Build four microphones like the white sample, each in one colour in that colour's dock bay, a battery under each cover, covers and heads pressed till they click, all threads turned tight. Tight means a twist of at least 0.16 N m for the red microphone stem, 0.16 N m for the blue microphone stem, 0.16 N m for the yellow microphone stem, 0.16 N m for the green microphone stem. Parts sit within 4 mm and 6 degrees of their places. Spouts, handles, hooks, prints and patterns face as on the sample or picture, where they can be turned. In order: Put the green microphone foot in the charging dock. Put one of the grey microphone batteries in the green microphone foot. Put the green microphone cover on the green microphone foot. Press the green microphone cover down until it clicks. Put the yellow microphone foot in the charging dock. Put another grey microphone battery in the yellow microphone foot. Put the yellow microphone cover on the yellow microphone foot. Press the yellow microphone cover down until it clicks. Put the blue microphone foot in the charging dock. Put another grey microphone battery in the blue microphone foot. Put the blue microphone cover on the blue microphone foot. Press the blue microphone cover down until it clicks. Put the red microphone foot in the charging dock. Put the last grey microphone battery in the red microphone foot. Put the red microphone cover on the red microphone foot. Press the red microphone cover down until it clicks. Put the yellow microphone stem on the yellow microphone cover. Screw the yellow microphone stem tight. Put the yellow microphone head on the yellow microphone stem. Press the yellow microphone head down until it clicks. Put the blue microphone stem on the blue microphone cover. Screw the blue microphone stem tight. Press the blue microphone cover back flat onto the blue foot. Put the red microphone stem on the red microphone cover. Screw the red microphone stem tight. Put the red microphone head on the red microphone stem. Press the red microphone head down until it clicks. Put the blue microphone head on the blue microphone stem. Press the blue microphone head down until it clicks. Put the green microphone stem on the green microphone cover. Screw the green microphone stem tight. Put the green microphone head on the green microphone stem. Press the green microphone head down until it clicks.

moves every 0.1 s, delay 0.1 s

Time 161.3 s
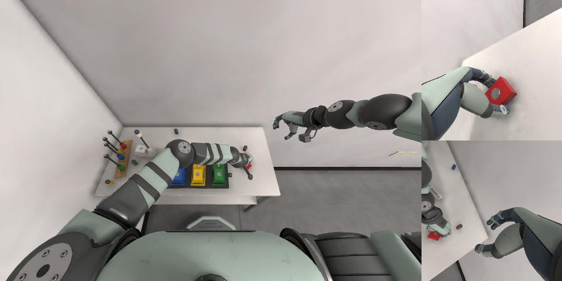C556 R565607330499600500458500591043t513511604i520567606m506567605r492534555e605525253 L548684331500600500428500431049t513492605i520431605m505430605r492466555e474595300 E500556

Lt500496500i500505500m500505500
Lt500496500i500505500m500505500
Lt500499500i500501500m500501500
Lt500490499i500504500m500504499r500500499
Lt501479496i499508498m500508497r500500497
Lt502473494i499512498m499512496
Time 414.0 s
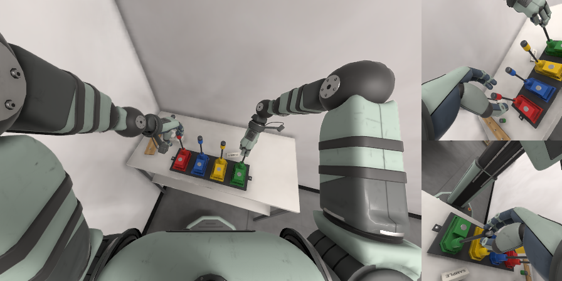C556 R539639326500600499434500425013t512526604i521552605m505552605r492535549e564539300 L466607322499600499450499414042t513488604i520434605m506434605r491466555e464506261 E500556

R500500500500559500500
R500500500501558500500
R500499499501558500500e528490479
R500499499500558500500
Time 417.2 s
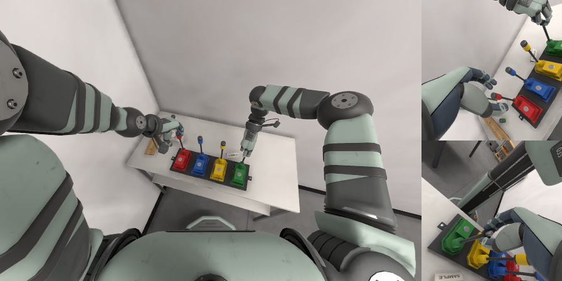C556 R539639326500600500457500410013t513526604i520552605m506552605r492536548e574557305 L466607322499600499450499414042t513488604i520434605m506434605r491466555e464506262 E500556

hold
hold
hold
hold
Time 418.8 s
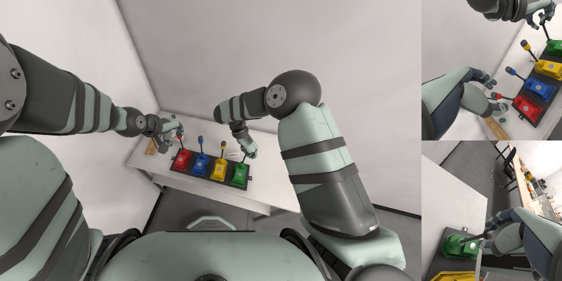C556 R539640326500600499581500441029t513519604i520560606m506561605r492535552e535542301 L466607322499600499450499414042t513488604i520434605m506434605r491466555e465506261 E500556

R500501499500443500500e496482489
R500501499500443500500e508485494
R500501500501443501500
R501501500501442501500e515485495
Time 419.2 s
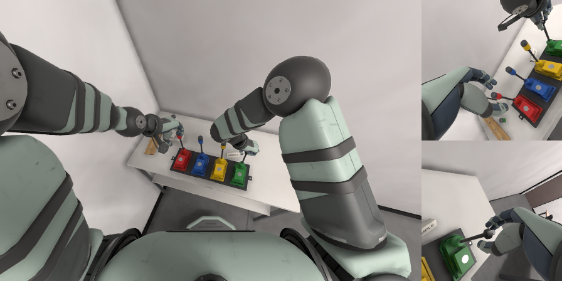C556 R540641326500600499598500519029t513519604i520560606m506560605r492534555e533534296 L466607322499600499450499414042t513488604i520434605m506434605r491466555e465506262 E500556

R501501499500442500500
R500500499500444500500
R500500500501449500500e534490498
R500500500501455501500e531489495
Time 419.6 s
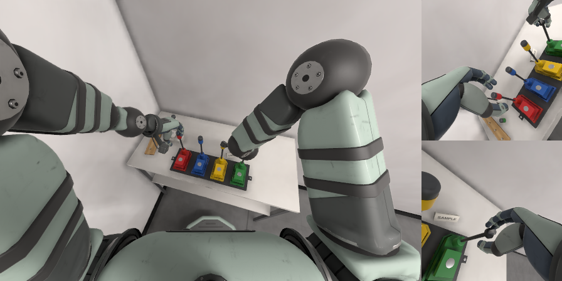C556 R539641326500600498553502585029t513519604i520560606m506560605r492534555e540529294 L466607322499600499450499414042t513488604i520434605m506434605r491466555e465506262 E500556

R500500500500458501500e535491495
R500499499500461500500
R500500499501463500500
R500501499500463500500
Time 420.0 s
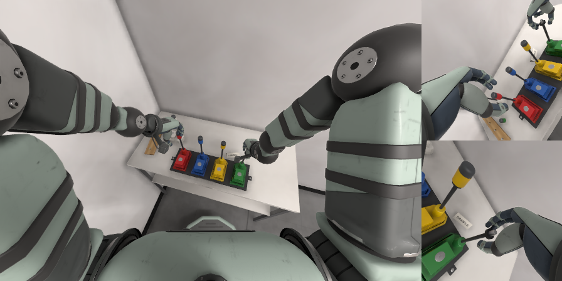C556 R539642326500600498495502600029t513519604i520560606m506560605r492534555e556525293 L466607322499600499450499414042t513488604i520434605m506434605r491466555e465506262 E500556

R500500500500458500500
R499500500500454500500
R499500499501449501500
R499500499501445500500
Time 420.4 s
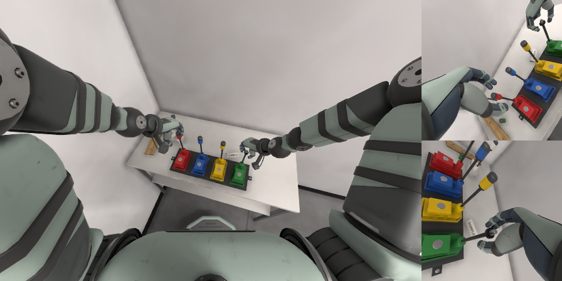C556 R539642326500600498441501581029t513519604i520560606m506560605r492534555e578529290 L466607322499600499450499414042t513488604i520434605m506434605r491466555e464506262 E500556

R499500499501442500500
R498501499500442500500
R499501499500442500500
R499500498500442500500
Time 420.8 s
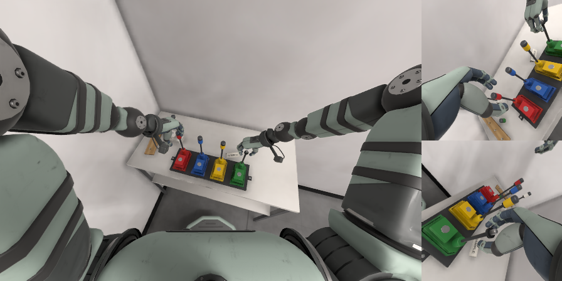C556 R539642326500600500401500514029t513519604i520560606m506560605r492534555e579535293 L466607322499600499450499414042t513488604i520434605m506434605r491466555e464506262 E500556

R499500498500442500500
R499501497499442499500
R499501497499442499500
R499500498500443500500
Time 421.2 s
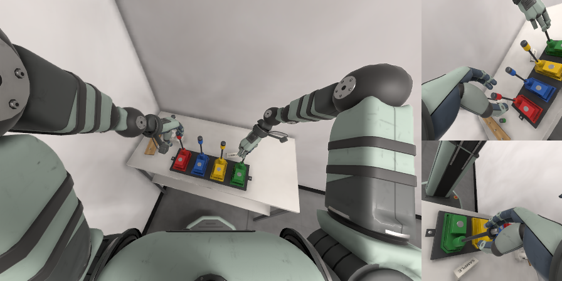C556 R539643326500600500423500436029t513519604i520560606m506560605r492534555e565541301 L466607322499600499450499414042t513488604i520434605m506434605r491466555e464506262 E500556

R499500498500443500500
R499501498500443500500
R499501498500449500500
R499500498500459500500
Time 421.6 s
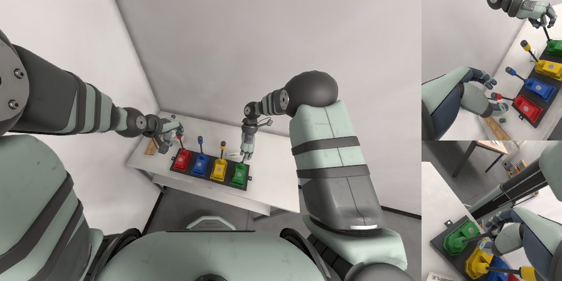C556 R539643326500600499494499400029t513519604i520560606m506560605r492534555e542545304 L466607322499600499450499414042t513488604i520434605m506434605r491466555e465506262 E500556

R500500498500474500500e468503491
R501500499500489500500
hold
R502499499500500500500
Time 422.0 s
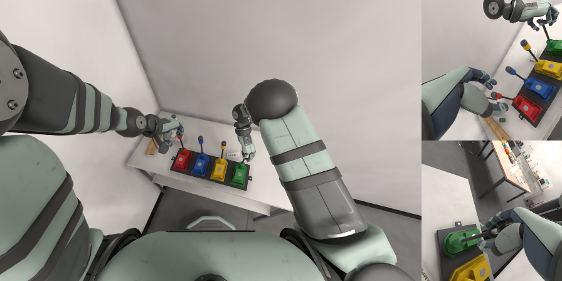C556 R539643326500600499534499406029t513519604i520560606m506560605r492534555e528547301 L467607322499600499450499414042t513488604i520434605m506434605r491466555e465506262 E500556

Ri500499500m500499500
R500499499t500503500i500495500m500496500
Rt500505500i500494500m500495500
Ri500494500m500495500
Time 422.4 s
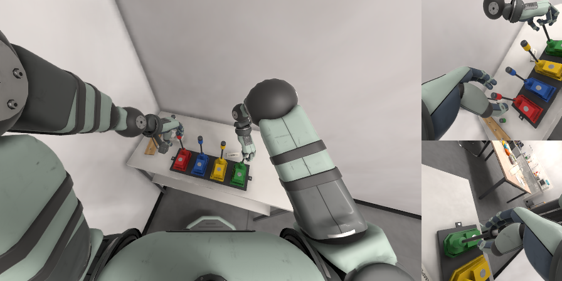C556 R539643326500600499535499406027t513519604i520559606m506559605r492534555e527546300 L466607322499600499450499414042t513488604i520434605m506434605r491466555e465506262 E500556

Rt500504500i500494500m500494500
Rt500504500i500494500m500495500
Ri500494500m500494500
Rt500504500i500494500m500494500
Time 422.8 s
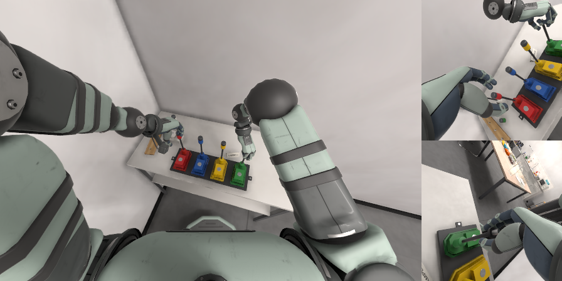C556 R539643326500600499534499406015t513524604i520552606m506553606r492534555e527547301 L466607322499600499450499414042t513488604i520434605m506434605r491466555e465506262 E500556

Rt500504500i500494500m500494500
Rt500504500i500493499m500494499
Rt500504500m500494499
Rt500504500i499499499
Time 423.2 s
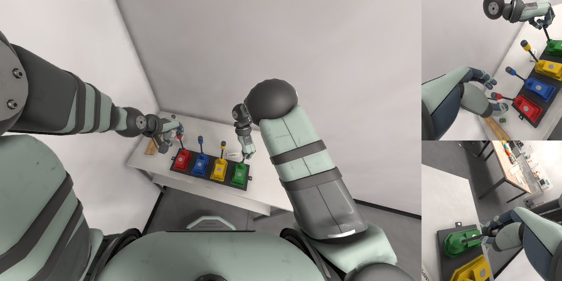C556 R539643326500600499534499406004t513529604i520545606m506546606r492534555e527547301 L466607322499600499450499414042t513488604i520434605m506434605r491466555e465506262 E500556

Rt500503499i499498499m500499499
Rt500508497i498496499m499498498r500500498
Rt500504498i499496499
R500500499500508500500r500500498
R500500499500520500500r500500498
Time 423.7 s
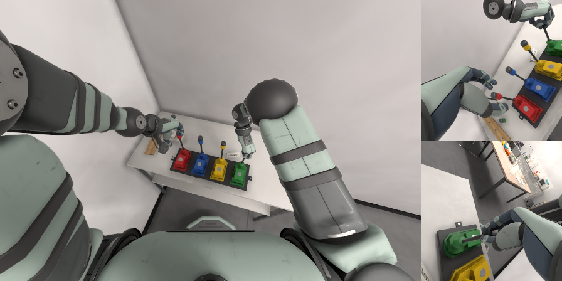C556 R539643326500600499534499406002t513530604i520544606m505545605r492534554e527547301 L466607322499600499450499414042t513488604i520434605m506434605r491466555e465506262 E500556

R501500499501536500500r500500498
R501500499501549500500
R502499499500556500500
R501499499500558500500t502504499i500499500r500501499
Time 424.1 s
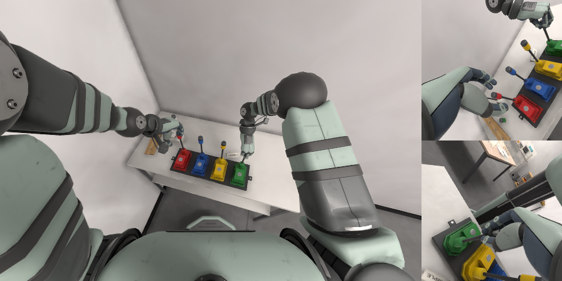C556 R539644326500600500489500401001t512530604i520543605m505545605r492534551e545545304 L466607322499600499450499414042t513488604i520434605m506434605r491466555e465506262 E500556

R500499499500558500500t502505499
R499499499500558500500t502504499e554490486
R499499499500558500500
R500499499500558500500i499498499
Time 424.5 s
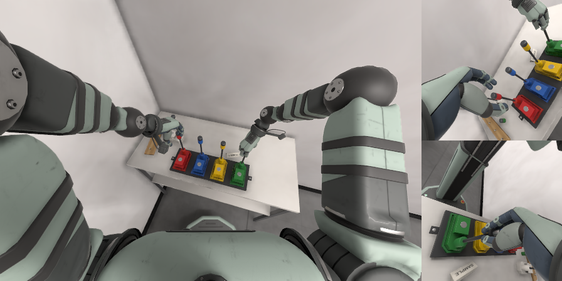C556 R539644326500600499419500441001t512530604i520543606m505545605r492535551e568541301 L466607322499600499450499414042t513488604i520434605m506434605r491466555e464506262 E500556

R500499499500558500500
R500499499500558500500
R500499500500559500500
R500499500500559500500
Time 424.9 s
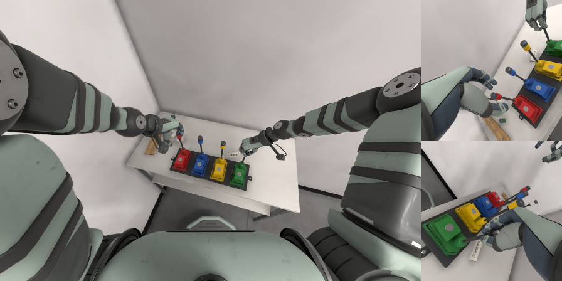C556 R539644326500600499402500520001t512530604i520543605m505545605r492535551e582536292 L466607322499600499450499414042t513488604i520434605m506434605r491466555e464506262 E500556

R500499500501555499500
R499500500501550499500e483493504
R499500500500546500500
R499500500500541500500
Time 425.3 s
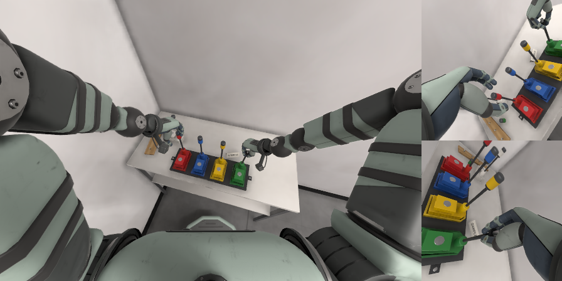C556 R539644326500600499445501584001t512530604i520543605m505545605r492535551e581532291 L466607322499600499450499414042t513488604i520434605m506434605r491466555e464506262 E500556

R500499500500538500500
R500500499500536500500e447497511
R500500499500537500500e449503510
R500499499501539500500t502505499m500496499r500500499e455509509
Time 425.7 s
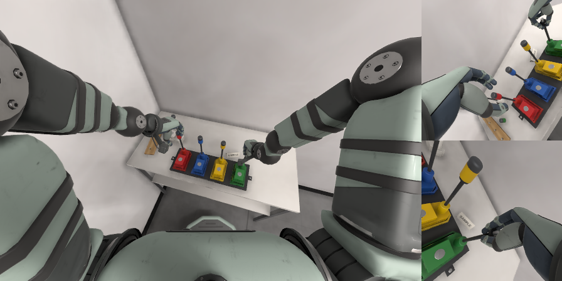C556 R540644326500600498497502600001t512530604i520543605m505545605r492535551e562529295 L466607322499600499450499414042t513488604i520434605m506434605r491466555e465506262 E500556

R501499499501540500500e459511507
R501499499500546500500t502506498m500495498r500500498
R501499499500553500500t501503499m500496498
R500500499501558499500r499500500
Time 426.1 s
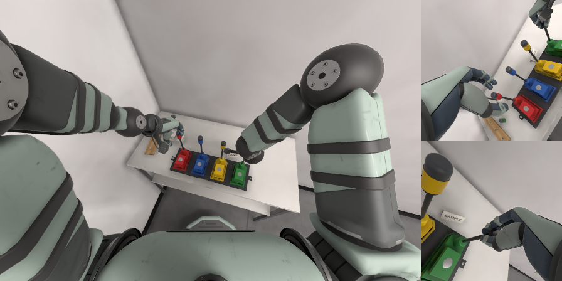C556 R540644326499600498552502585001t513531604i520543605m505545606r492535549e544532297 L466607322499600499450499414042t513488604i520434605m506434605r491466555e465506262 E500556

R500500499501559499500i500499500r500500501e485519508
R500500498500559500500t502504499
R501499498500559500500
R501499498500559500500
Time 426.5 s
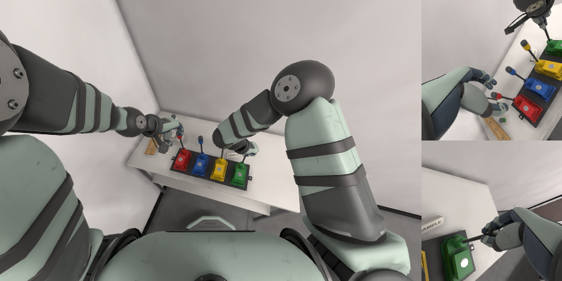C556 R540644326500600500598500519002t512530604i520543606m505545605r492535550e537539300 L467607322499600499450499414042t513488604i520434605m506434605r491466555e465506262 E500556

R500500498500559500500e503523510
R500500498500558501500
R500499498500558501500e513517509
R500499498500558500500
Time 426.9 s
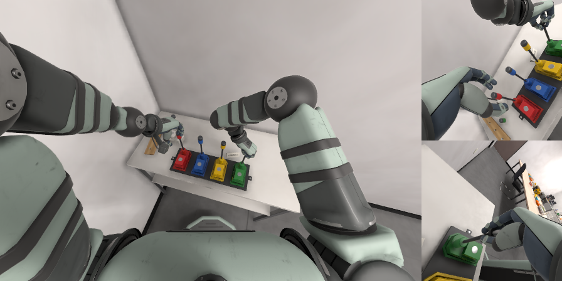C556 R539644326500600500580500440002t513530604i520543606m505545605r492535550e539548304 L466607322499600499450499414042t513488604i520434605m506434605r491466555e465506261 E500556

R501499499500558500500e533514508
R501500498500558500500
R501500498500558500500
R501500499500551500500
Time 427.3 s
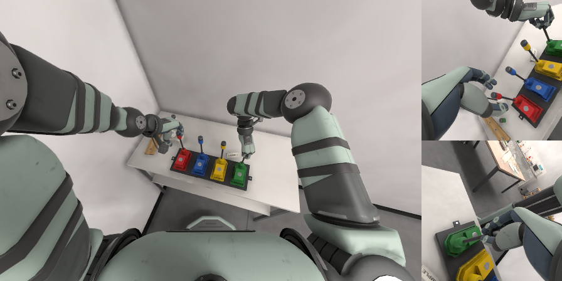C556 R539644326500600500509500400002t513530604i520543606m505545605r492535550e553554307 L466607322499600499450499414042t513488604i520434605m506434605r491466555e465506261 E500556

R501499499500540500500
R500499499500525500500
R499499499500511500500
hold
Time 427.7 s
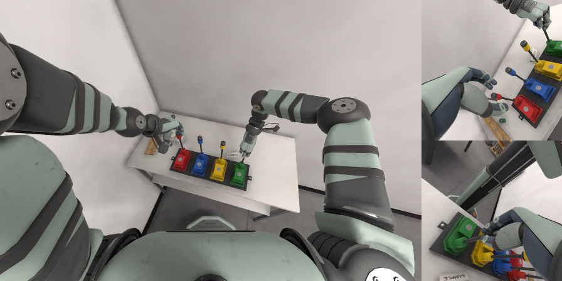C556 R539644326500600500453500412002t513530604i520543605m505545605r492535550e576561305 L466607322499600499450499414042t513488604i520434605m506434605r491466555e464506262 E500556

hold
hold
hold
R500499498500495500500t500503500m500497499
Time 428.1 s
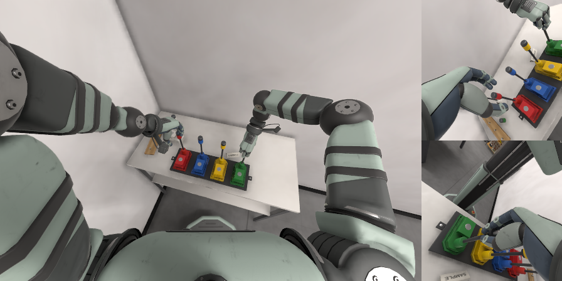C556 R539644326500600500451500413002t513530604i520543605m505545605r492535550e577562305 L466607322499600499450499414042t513488604i520434605m506434605r491466555e465506262 E500556

R500499498500489500500t500501500i500499500m500499500
R499499499500480500500t500499500i500501500m500501500
R498500499500470500500
R498500499501457499500t500499499i499500499m500501499e437480505
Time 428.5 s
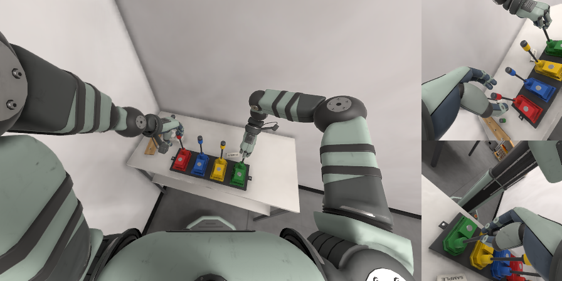C556 R539644326499600500465499406003t513529605i521544606m506546606r492535550e570560306 L466607322499600499450499414042t513488604i520434605m506434605r491466555e464506262 E500556

R498499499501446499500t500499500i500502500m500502500
R499498498500441500500t500496500i501507500m500504500
R499499498500440500500t500492500i500512498m500509500r500499502
R500500498500440500500t500490500i500522497m500511500r500499504
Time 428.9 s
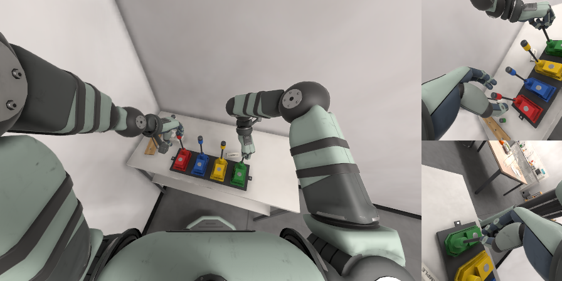C556 R539644326500600500534500406006t513527604i520543606m506548605r492535550e546551306 L466607322499600499450499414042t513488604i520434605m506434605r491466555e465506261 E500556

R500500498500440500500t500488500i501526495m500512500r500499504
R501499498500440500500t500488500i500517500m500512500r500500503e478479485
R501499498500440500500i500506502r500500502e492481489
R500499499500440500500t500496500i500498503e503484493
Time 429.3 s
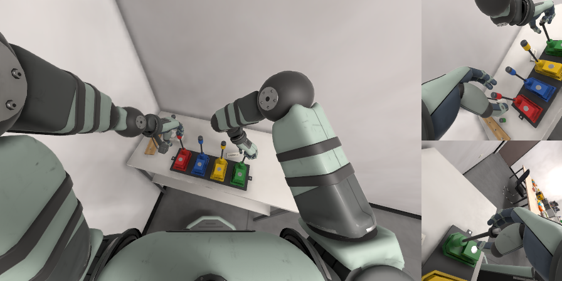C556 R539644326500600499594500465037t513515604i520568602m506561605r492534554e532542300 L466607322499600499450499414042t513488604i520434605m506434605r491466555e465506262 E500556

R500500500500440500500t499500500
R500500500500440500500t500501500r500500501
R500499499501440500500
R500499499500440501500e525486497
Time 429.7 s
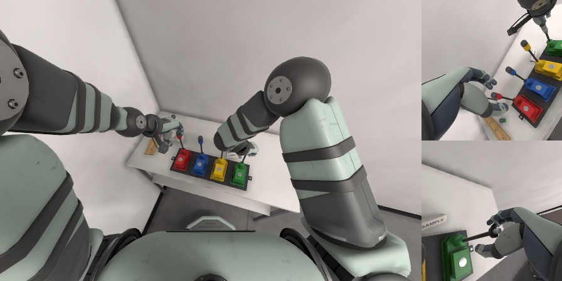C556 R539644326500600498588501548042t513511604i520566605m506566605r492534555e533535296 L466607322499600499450499414042t513488604i520434605m506434605r491466555e465506262 E500556

R500500499500442501500
R501499500501451501500e544491501
R502499500501462500500
R507501500501471500500
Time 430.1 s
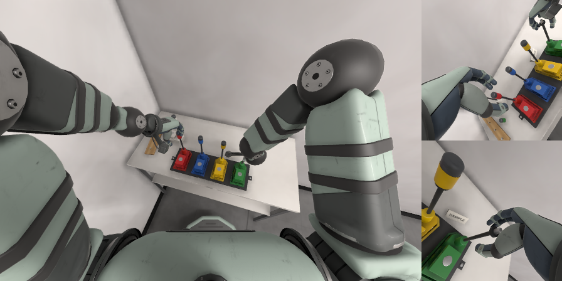C556 R539644325500600498527502596042t513512604i520566605m506566605r492534556e546529296 L466607322499600499450499414042t513488604i520434605m506434605r491466555e465506262 E500556

R512504500500476501500
R515506501499477505500e568511494
R515508504498476509500e569517489
R513509508498474512500e562524489
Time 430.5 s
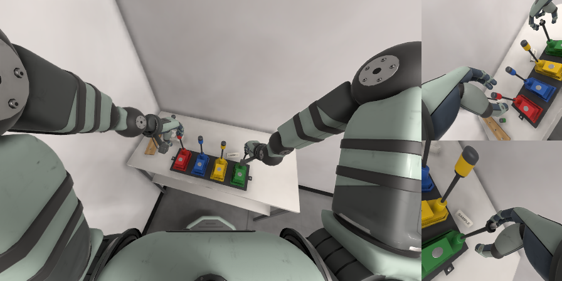C556 R543646326497600498490502599042t513512604i520566605m506566605r492534556e569531294 L466607322499600499450499414042t513488604i520434605m506434605r491466555e465506262 E500556

R510510510497473513500
R506512511496472512500
R501514510495472512500
R497515509493473511500
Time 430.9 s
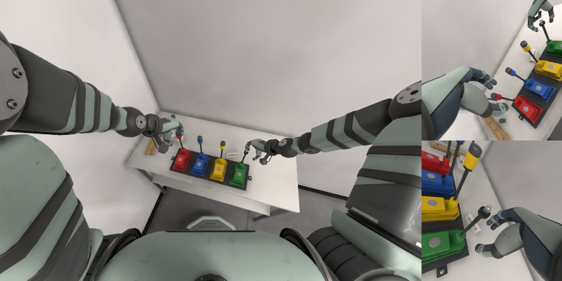C556 R546650330482598490454501589042t513512604i520566605m506566605r492534556e588540291 L466607322499600499450499414042t513488604i520434605m506434605r491466555e464506262 E500556

R495515508492474510500
R492516506491473509500
R491517503490473508500
R489520498491477507500
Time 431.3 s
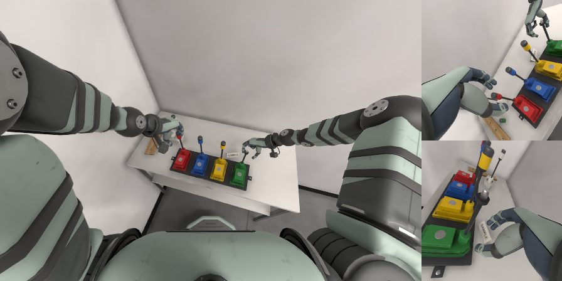C556 R545657333475592471424500565042t513512604i520566605m506566605r492534556e589554297 L466607322499600499450499414042t513488604i520434605m506434605r491466555e464506262 E500556

R488524493492482505500
R489526487495489502500
R490525483
R493516486
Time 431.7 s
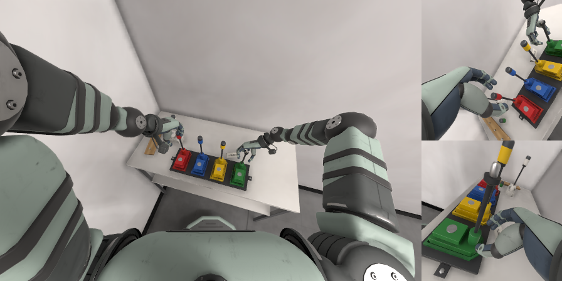C556 R541666330478586454409500542042t513512604i520566605m506566605r492534556e584570302 L466607322499600499450499414042t513488604i520434605m506434605r491466555e464506261 E500556

R496507492
R499500498
hold
hold
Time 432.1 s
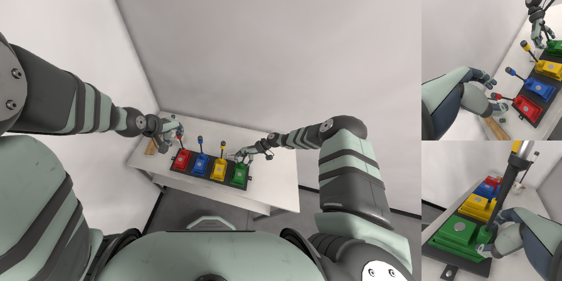C556 R539671327479586454409500542042t513512604i520566605m506566605r492534556e583573303 L466607322499600499450499414042t513488604i520434605m506434605r491466555e464506262 E500556

hold
R499499499
R499499500
hold
hold
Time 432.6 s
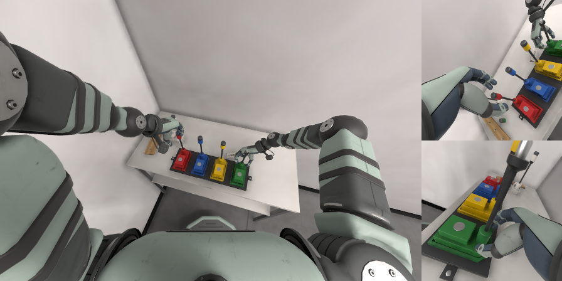C556 R539671327479586454409500542042t513512604i520566605m506566605r492534556e583573303 L466607322499600499450499414042t513488604i520434605m506434605r491466555e464506262 E500556

hold
R498499497500500501500t500503500i500497500m500497500
R497499495t500505500i500495500m500495500
hold
R498499498t500504500i500495500m500495500
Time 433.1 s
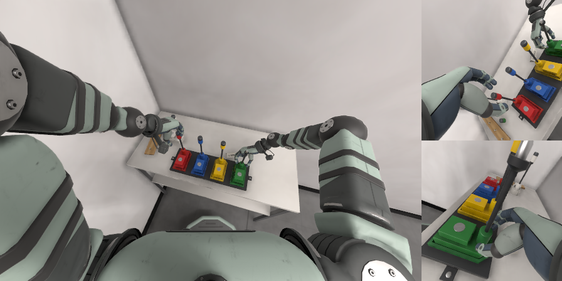C556 R539671327478586454409499542038t513514604i520564605m506564605r492534556e583573303 L466607322499600499450499414042t513488604i520434605m506434605r491466555e464506262 E500556

Rt500504500i500495500m500495500
Ri500495500m500495500
Rt500503500i500495500m500495500
Rt500504500i500495500m500495500
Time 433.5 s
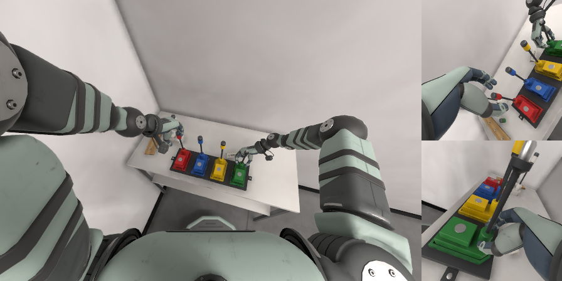C556 R538671327478586454409499542027t513518604i520558605m506558605r492534556e583573303 L466607322499600499450499414042t513488604i520434605m506434605r491466555e464506262 E500556

Ri500495500m500495500
R500499499501502500500t500504500i500495500m500499500
R501500498501511500500t500504499i499497499m500497499
R502501497500522500500t501516495i498493497m499492496r500500498
